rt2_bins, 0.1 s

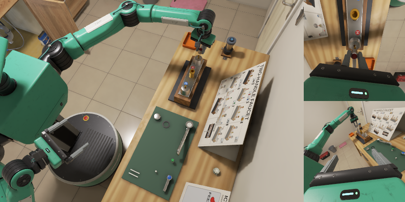R 389 -53 1180, 27 90 -35, 91 -36 -23, 110. L 663 625 983, 0 0 -100, -98 19 0, 23. Base. Camera 798 -145 1937, -24 38 -90, 91 40 -7

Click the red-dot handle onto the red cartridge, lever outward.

0 128 128 128 128 128 128 0 128 127 128 128 128 127 255 128 128 128
